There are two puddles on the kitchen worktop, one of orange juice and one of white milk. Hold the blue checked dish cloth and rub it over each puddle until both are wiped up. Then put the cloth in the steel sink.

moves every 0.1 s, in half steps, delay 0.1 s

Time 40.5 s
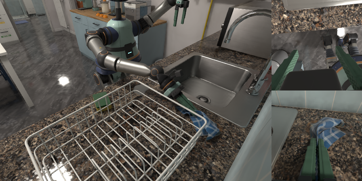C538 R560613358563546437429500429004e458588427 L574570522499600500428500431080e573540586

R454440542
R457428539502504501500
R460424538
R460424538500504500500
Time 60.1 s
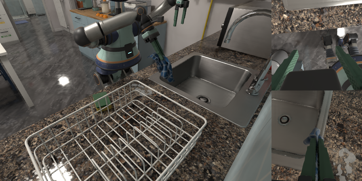C538 R535584420549578462438500421004e439559428 L574570522499600500428500431080e573540586

R463510490497508497500
R426520480494514493500
R405524474492518493500
R399528472492518493500e403526501
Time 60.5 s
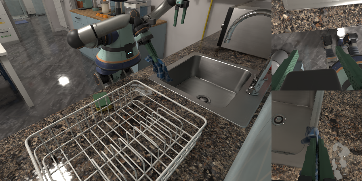C538 R522588416548575454432500427004e426563426 L574570522499600500428500431080e573540586

R404530471492520493500e407530507
R412536466491522490500e412536511
R456550459494514493500
R498562454496504499500
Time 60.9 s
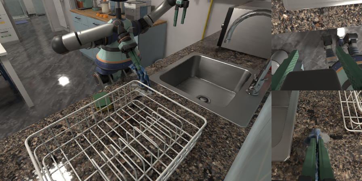C538 R505596408547568444423501437004e409570427 L573570522499600500428500431080e573540586

R527568453498500499500
R539564455496500499500
R541554460
R540546462499500497500
